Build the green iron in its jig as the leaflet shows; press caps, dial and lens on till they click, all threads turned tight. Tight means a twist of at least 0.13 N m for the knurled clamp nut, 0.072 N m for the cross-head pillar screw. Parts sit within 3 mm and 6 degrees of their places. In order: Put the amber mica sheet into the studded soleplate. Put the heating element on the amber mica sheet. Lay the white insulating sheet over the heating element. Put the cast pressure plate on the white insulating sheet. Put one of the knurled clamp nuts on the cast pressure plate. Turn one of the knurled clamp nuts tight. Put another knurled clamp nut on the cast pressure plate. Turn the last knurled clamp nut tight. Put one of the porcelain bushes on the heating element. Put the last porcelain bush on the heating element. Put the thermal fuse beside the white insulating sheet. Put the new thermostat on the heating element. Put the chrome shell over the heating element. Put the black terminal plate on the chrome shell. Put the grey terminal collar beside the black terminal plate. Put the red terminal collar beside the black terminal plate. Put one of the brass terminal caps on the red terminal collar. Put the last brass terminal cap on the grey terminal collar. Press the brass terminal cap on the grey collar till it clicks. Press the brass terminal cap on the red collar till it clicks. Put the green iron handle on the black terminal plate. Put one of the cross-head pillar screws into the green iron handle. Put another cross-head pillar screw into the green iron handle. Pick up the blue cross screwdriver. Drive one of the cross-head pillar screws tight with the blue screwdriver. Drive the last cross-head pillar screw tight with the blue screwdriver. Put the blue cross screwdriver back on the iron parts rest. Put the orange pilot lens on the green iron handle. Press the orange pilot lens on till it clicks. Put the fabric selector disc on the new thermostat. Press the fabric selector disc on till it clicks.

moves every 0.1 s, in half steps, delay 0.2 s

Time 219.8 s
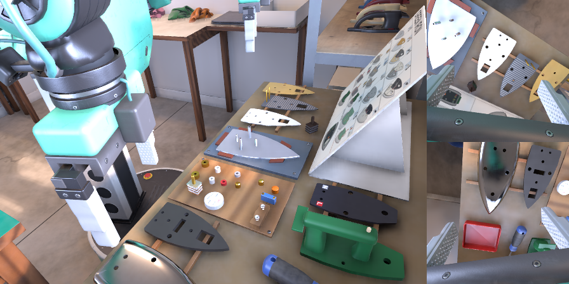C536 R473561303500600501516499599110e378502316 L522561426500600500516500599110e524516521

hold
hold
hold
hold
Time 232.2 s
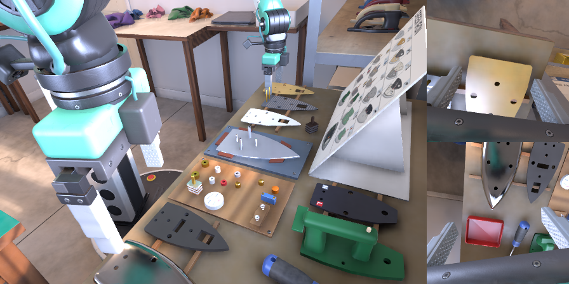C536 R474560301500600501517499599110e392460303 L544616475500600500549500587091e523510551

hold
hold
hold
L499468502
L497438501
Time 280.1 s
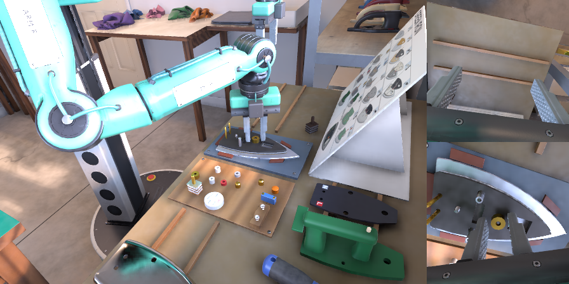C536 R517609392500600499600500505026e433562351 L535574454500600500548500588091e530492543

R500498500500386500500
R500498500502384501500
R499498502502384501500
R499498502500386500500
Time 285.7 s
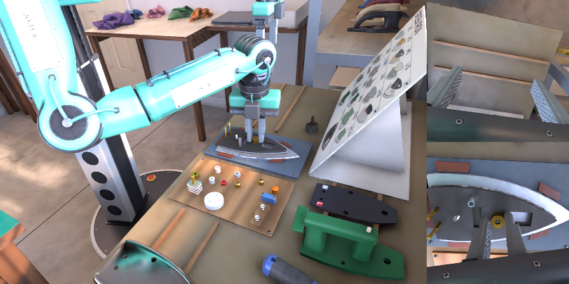C536 R517609391500600500596500471018e432564354 L535574454500600500548500588091e530492542

hold
hold
R499498502500494500500e509494494
R499498502500464500500e515482476
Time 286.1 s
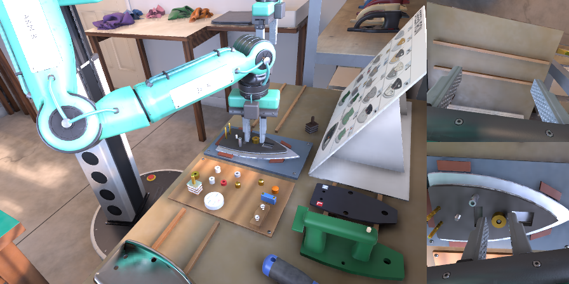C536 R517609391500600500596500471026e431564354 L534574454500600500548500588091e530492542

R500498500500430500500
R500498500500404500500
R500498500500392500500
R500498500500386500500
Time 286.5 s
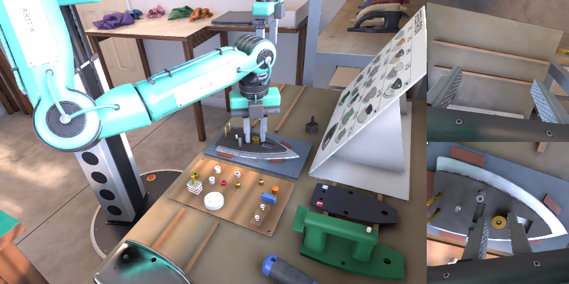C536 R517609391500600500600500505026e433561350 L535574454500600500548500588091e530492542

R500498500500384500500
R500498500502384501500e532458461
R499498502502386501500
R500498500500384500500
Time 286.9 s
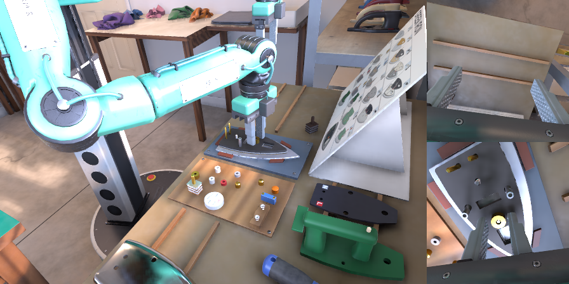C536 R517609391500600500564500577026e439553341 L535574454500600500548500588091e530492542

R499498502500384500500
R501498503500384500500
R500498504500386500500
R498496503500384500500
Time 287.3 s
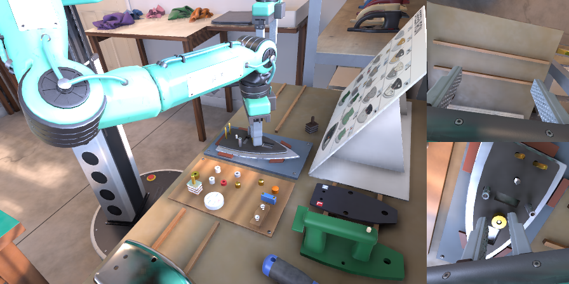C536 R518609391500600500485500599026e444545334 L535574454500600500548500588091e530492542

R499496502499386502500
R499498502501384503500
R498498503502384501500e527464487
R496498502500384500500
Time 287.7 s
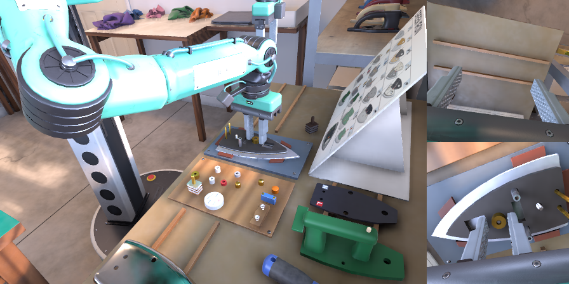C536 R518609392500600500416500555026e449539330 L535574454500600500548500588091e530492542

R496498502500384500500
R496498502500386500500
R499496502500384500500
R497496501500382500500
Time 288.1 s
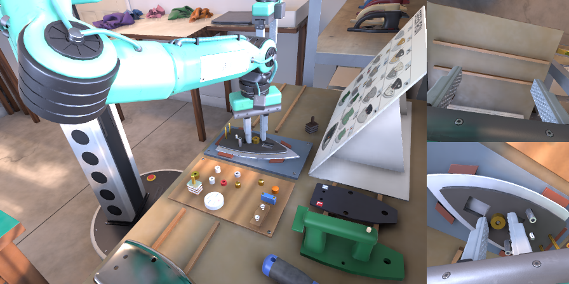C536 R517609392500600500403500474026e454532327 L535574454500600500548500588091e530492542

R497498501502386501500
R497498501502386501500
R497498501500386500500
R497498501500406500500
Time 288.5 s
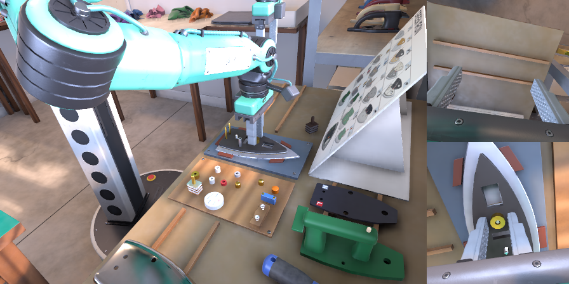C536 R517609392499600500455500411026e458526326 L535574454500600500548500588091e530492542

R497498501500430500500
R498498499500460500500
R497498501
hold
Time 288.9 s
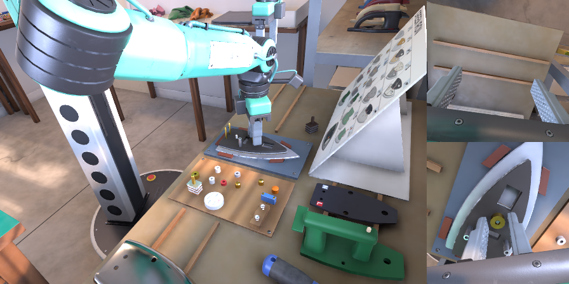C536 R517609392500600500516500401026e461522325 L535574454500600500548500588091e530492542

hold
R499498502500536500487
R499498502500572500500
R498498503498598499500e491520506
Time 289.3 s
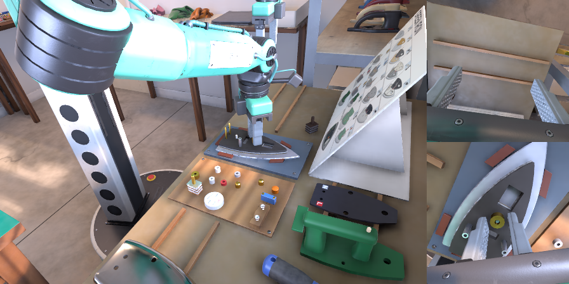C536 R517609392500600500515500401026e461521325 L535574454500600500548500588091e530492542

R499498502498610499500
R501500503500614500500
R501500503500614500500
R501500503498616499500
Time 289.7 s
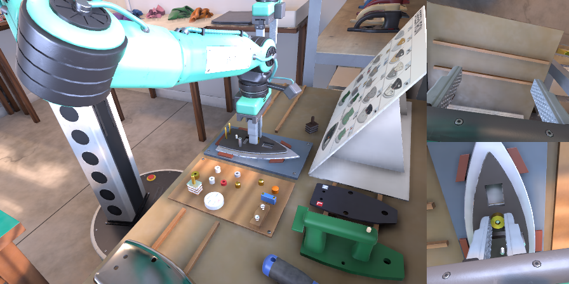C536 R517609392500600500446500416017e458525326 L535574454500600500548500588091e530492543

R502500501498618499500
R502500501498616499500
R502500501501616498500e485526512
R500500500501614498500
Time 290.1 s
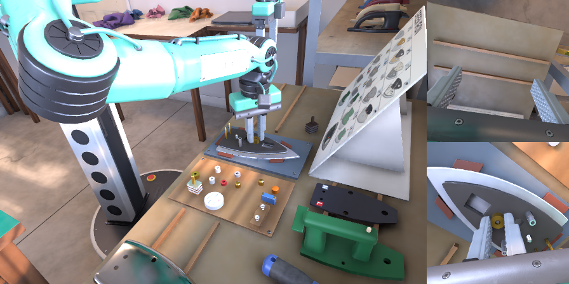C536 R517609392500600500401500484017e454531327 L535574454500600500548500588091e530492543

R500500500498614499500
R501500498498616499500
R501500498498616499500
R498500499498616499500
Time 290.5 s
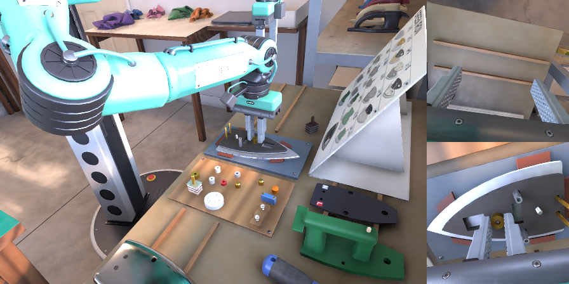C536 R518609392500600500422500563017e450537330 L535574454500600500548500588091e530492542

R498500499500614500500
R498500499501616498500e480530520
R498500499498616499500
R497500498498616499500
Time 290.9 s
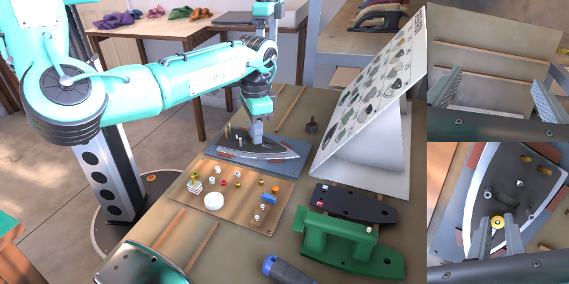C536 R518609392500600500495500600017e445545334 L535574454500600500548500588091e530492542

R497500498500616500500
R496500500500616500500
R496500500498616499500
R496500500498616499500e478538543
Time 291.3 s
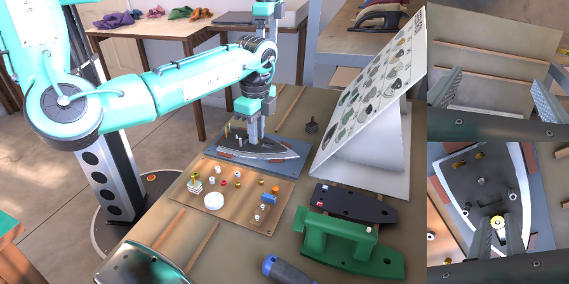C536 R518609391500600500571500570017e440552339 L535574454500600500548500588091e530492542

R494500501500614500500
R494498501500594500500
R494498501500570500500
R496498502500540500500
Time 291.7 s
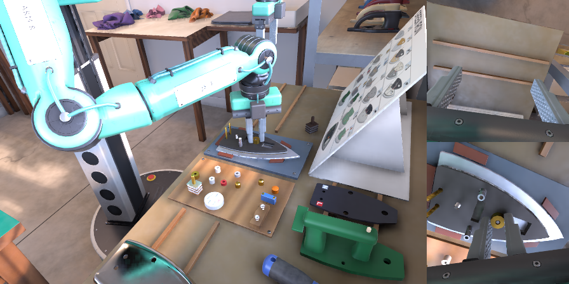C536 R517609391500600500600500495017e434560348 L535574454500600500548500588091e530492542

hold
hold
R497498501500498500510
R497498501500498500509
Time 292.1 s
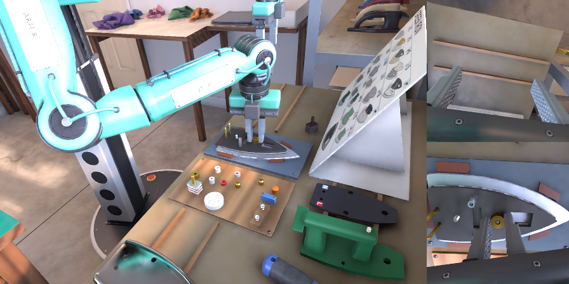C536 R517609391500600500596500471017e432564353 L535574454500600500548500588091e530492542

hold
R498498503
R499498502500494500500
R499498502500464500500
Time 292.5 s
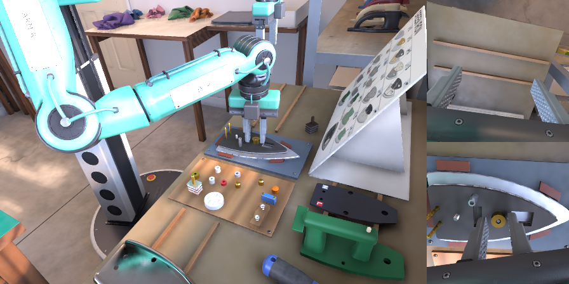C536 R517609391500600500596500471026e432564353 L534574454500600500548500588091e530492542

R500498500500430500500e523472463
R500498500500404500500
R500498500500392500500
R500498500500386500500
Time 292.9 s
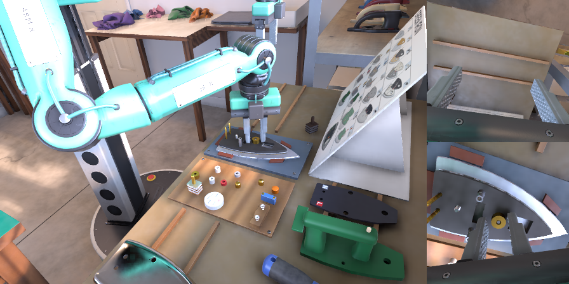C536 R517609391500600500600500505026e434561349 L535574454500600500548500588091e530492542

R500498500500384500500
R498498499500384500500
R499498502502384501500e533458466
R499498502502384501500
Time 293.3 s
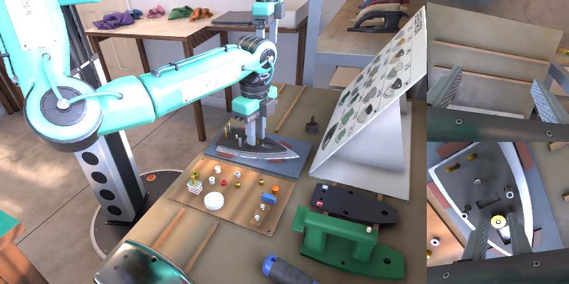C536 R517609391500600500564500577026e439553340 L535574454500600500548500588091e530492542

R500498500500384500500
R499498502500384500500
R500496504499386502500
R500498504499386502500
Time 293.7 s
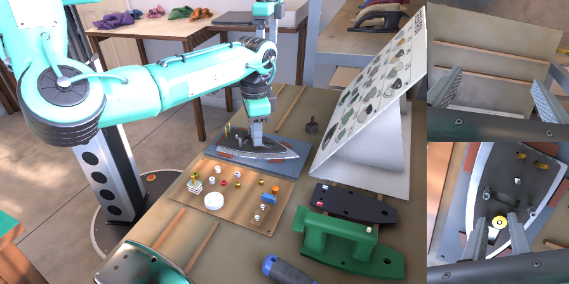C536 R518609391500600500485500599026e444545333 L535574454500600500548500588091e530492542

R499498502500386500500
R497498501502384501500
R496496502502384501500
R498498503500384500500
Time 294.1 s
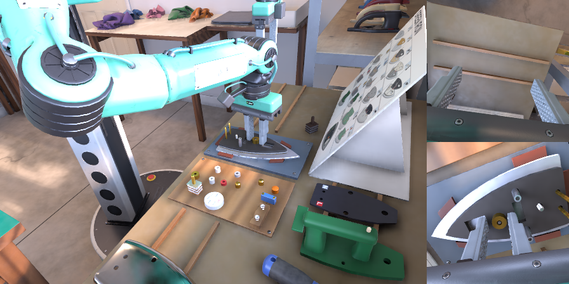C536 R518609391500600500416500555026e449538330 L535574454500600500548500588091e530492542

R498498503500384500500e527468491
R496498502500386500500
R497496501500384500500
R496498502500384500500
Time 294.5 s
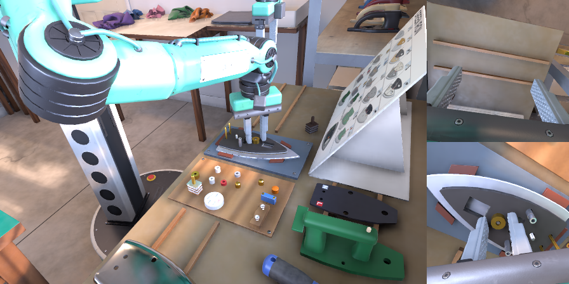C536 R518609392500600500404500474026e454532328 L535574454500600500548500588091e530492542

R497498501500384500500
R497498501500384500500
R497498501500388500500
R497498501500406500500
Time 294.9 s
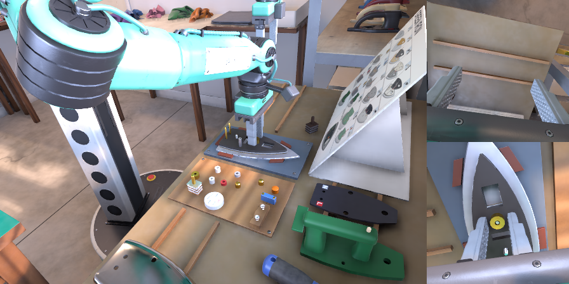C536 R517609392500600500455500411026e458526326 L535574454500600500548500588091e530492542

R497498501502428501500
R497496501500460500500
R497498501500486500500
hold
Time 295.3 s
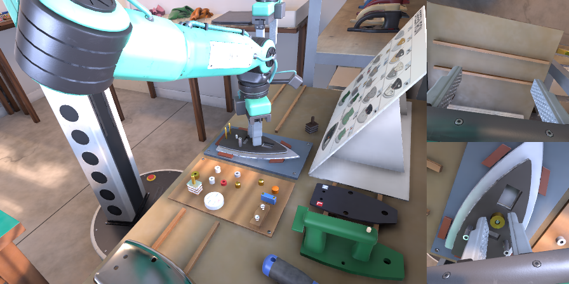C536 R517609392500600500516500401026e461521325 L535574454500600500548500588091e530492542

hold
R499498502500538500484
R501498503500576500500
R501498503498600499500e491520506
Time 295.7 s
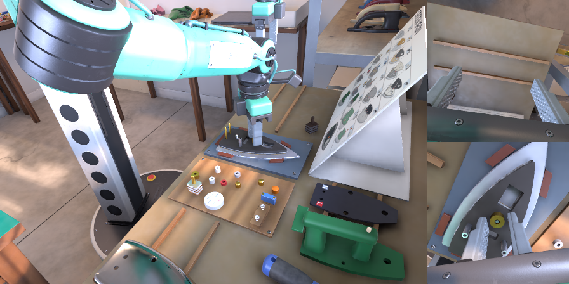C536 R517609392500600500516500401026e461521325 L535574454500600500548500588091e530492542

R502498501498608499500
R502498501500612500500
R502498501500614500492
R503498499498614499500
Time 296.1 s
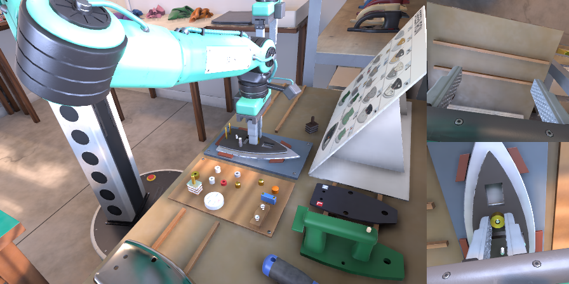C536 R517609392500600500446500416018e458525326 L535574454500600500548500588091e530492543

R501498498498612499500
R501498498498612499500
R501498498498614499500e488524511
R499498497498612499500
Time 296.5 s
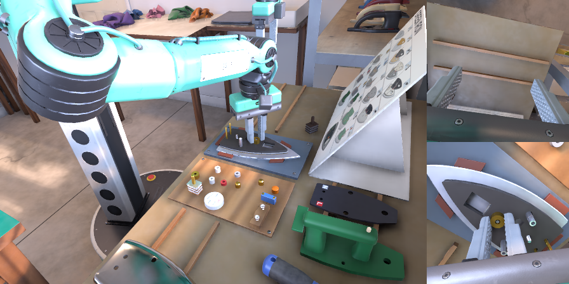C536 R518609392500600501402500482018e454531327 L535574454500600500548500588091e530492543

R499498497500612500500
R499498497500612500500
R498498496497612501500
R498498496497614501500
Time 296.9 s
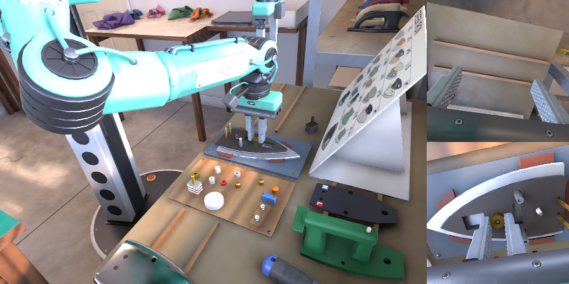C536 R518609392500600501419500559018e450537329 L535574454500600500548500588091e530492543

R498498496500614500500
R497498498500612500500
R497498498500608500500e484530521
R497498498500596500500
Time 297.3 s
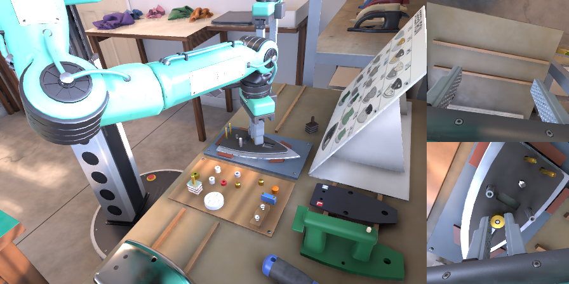C536 R518609392500600501489499599018e445544333 L535574454500600500548500588091e530492543

R497498498498578499500
R497498498497546501500
hold
R497498498500504500500
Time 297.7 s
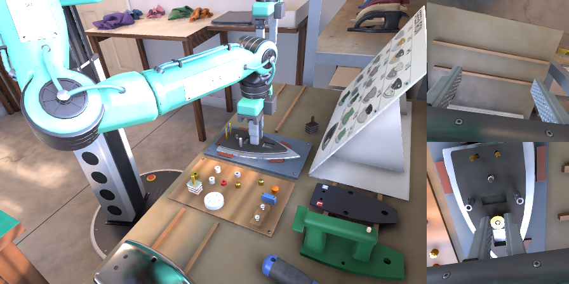C536 R518609391500600500550499587017e441549337 L535574454500600500548500588091e530492543

hold
hold
R497498498499518502504
R498498499499538502500
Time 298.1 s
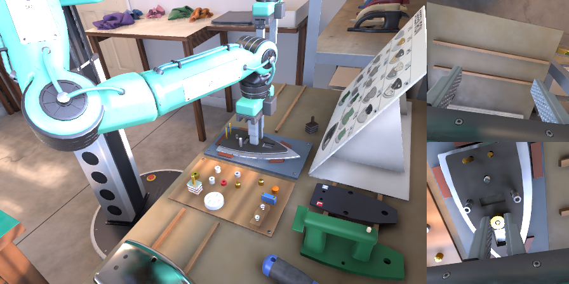C536 R518609391500600501553499585017e441550338 L535574454500600500548500588091e530492543

R498498499498548499500
R499498497498546499500
R498498499498530499500
hold
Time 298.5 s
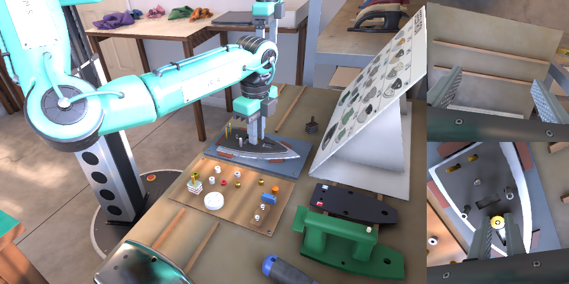C536 R518609391500600500573500569017e440552340 L535574454500600500548500588091e530492543

hold
R498498499500520500500
R498498499500540500500
R496498500500548500500e495512516
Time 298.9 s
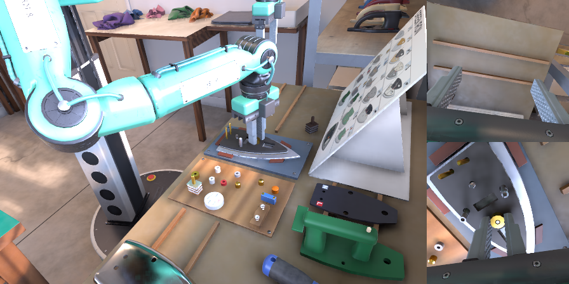C536 R518609391500600500579500561017e439554341 L535574454500600500548500588091e530492542

R497498501500546500500
R497498501500528500500
hold
hold
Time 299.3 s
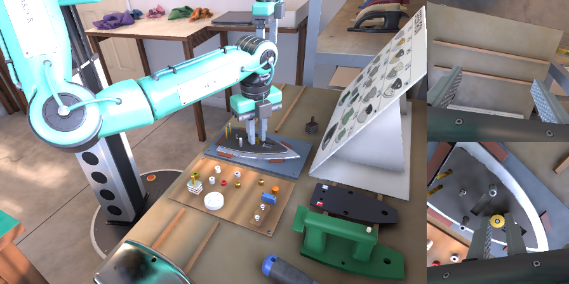C536 R518609391500600500594500533018e437556343 L535574454500600500548500588091e530492542

R497498501500500500510
R497498501500500500509
hold
hold
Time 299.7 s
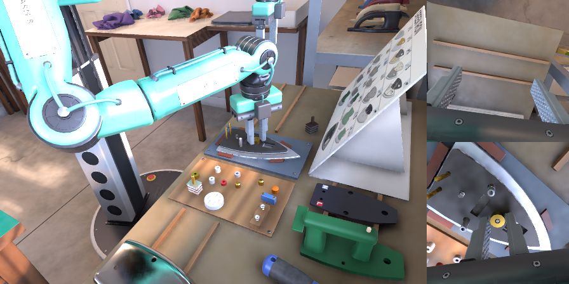C536 R518609391500600500595500531028e436557344 L535574454500600500548500588091e530492542

R499494502
R499468502
R497444501500496500500
R487444494500478500500
R474460486499456502500
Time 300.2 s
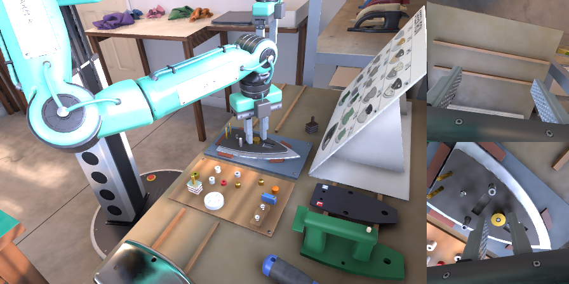C536 R518607391500600500595500532027e437556344 L535574454500600500548500588091e530492542

R457478478499432502500
R449488472500414500500
R444494469500406500500
R444494469502406501500
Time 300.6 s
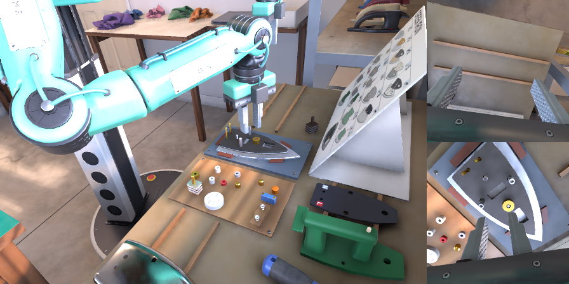C536 R513598388500600500582500558027e435551336 L535574454500600500548500588091e530492542

R445496470502406501500e472440442
R445494470500404500500
R445494470500404500500
R443496471501404503500
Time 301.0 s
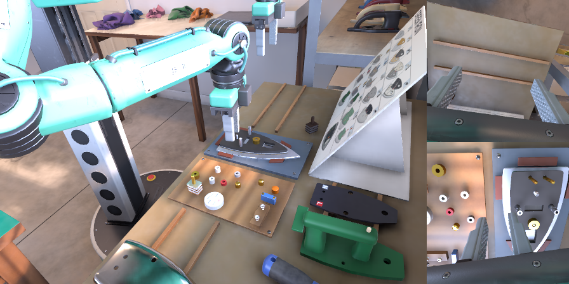C536 R501598381500600500526500597027e428539323 L534574454500600500548500588091e530492542

R443496471500406500500
R443494474500406500500
R446494473500406500500
R451500476500412500500
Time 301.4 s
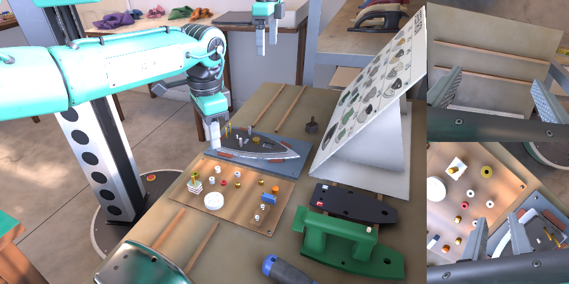C536 R490597375500600500458500591027e421526313 L535574453500600500548500588091e530492542

R467520484500446500500
R483538494499478502500
R494530501
hold
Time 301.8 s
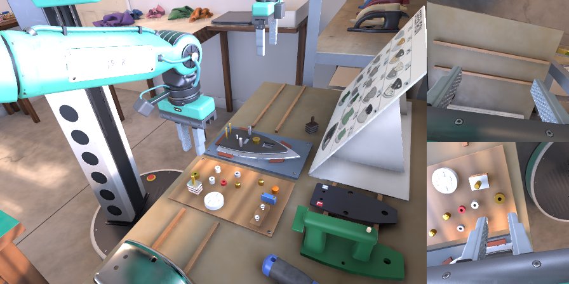C536 R481598370501600500416500554027e415517308 L534574453500600500548500588091e530492542

R499498502
hold
R497500501
R497516501
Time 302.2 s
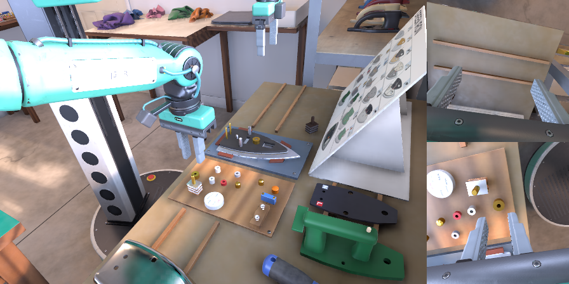C536 R480602369500600500415500552027e415519309 L535574453500600500548500588091e530492542

R497532501
R496540502
R494538501
R494536501
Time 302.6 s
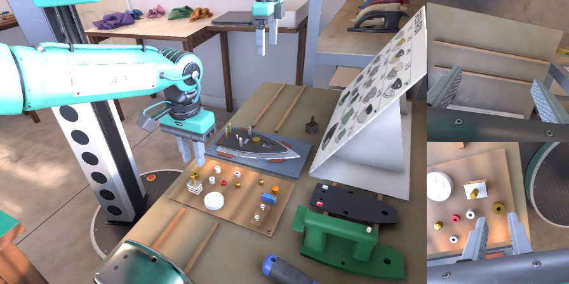C536 R480606369500600500415500552027e415520310 L535574453500600500548500588091e530492542

R497528501
R499516502
hold
hold
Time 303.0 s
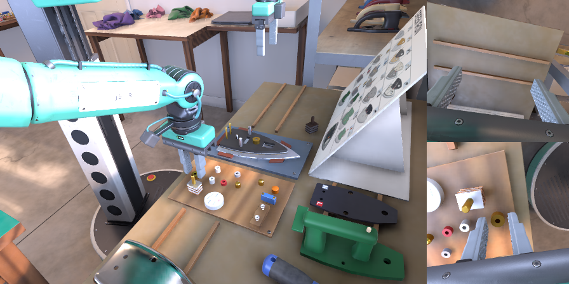C536 R479614369500600500415500552027e415524311 L534574453500600500548500588091e530492542

hold
R498498503500500500487
hold
R499498502
hold
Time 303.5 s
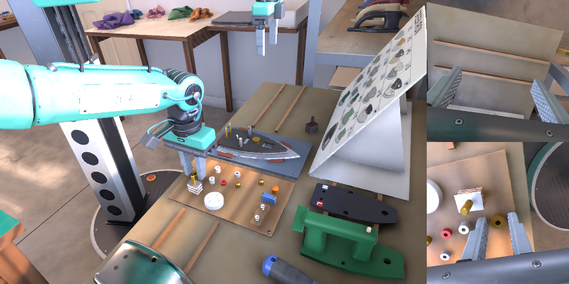C536 R479614369500600500415500552019e415524312 L535574453500600500548500588091e530492542

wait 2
R499468502
R501438503
R506422509
R513424517500496500500
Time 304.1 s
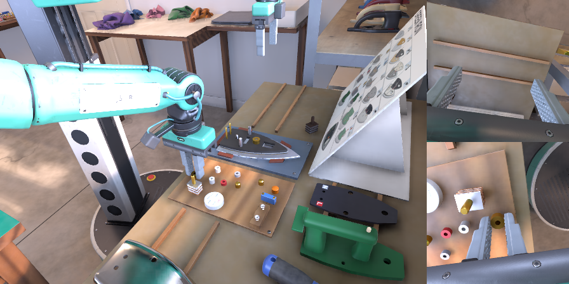C536 R479612369500600500415500552018e415523311 L535574453500600500548500588091e530492542

R517448522500466500500
R520474524500434500500
R525492532500414500500
R531496541500406500500
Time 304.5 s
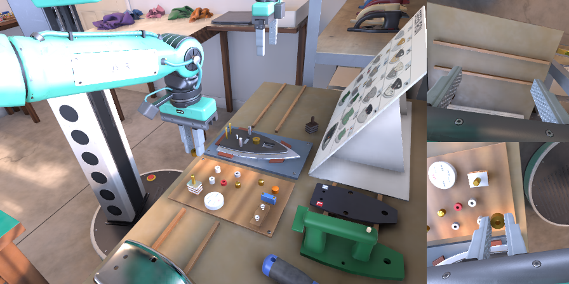C536 R482598372500600500410500544018e417519309 L534574454500600500548500588091e530492542

R536498544500404500500
R536498544500406500500e561516520
R535498546501406498500e563512521
R536498544501406498500
